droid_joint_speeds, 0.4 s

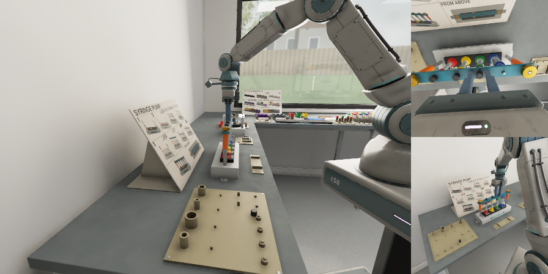R joints 31 30 -21 90 12 62 -35, 436 -385 193, -1 1 -100, -34 -94 -1, 28. Torso joints 490. Camera 679 421 338, -17 -95 -26, -98 18 -1

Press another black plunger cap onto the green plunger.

[0.00, -0.01, 0.00, -0.01, 0.00, 0.02, 0.00, 1.00, 0.000]
